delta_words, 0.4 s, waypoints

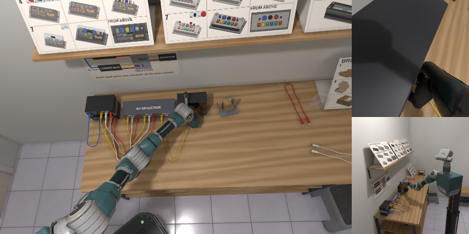R -52 1256 551, -43 89 17, 90 43 2, 0, tips 19 35 106, 19 56 108, 6 45 63, -10 43 56, -22 42 51. Base. Camera 1276, -9 91 42, 100 10 0

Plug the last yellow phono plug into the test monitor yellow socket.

R up 1 away 5 tipaway 0 close 1t501510495i501490494m500500500r500500500l501500501 B500500500
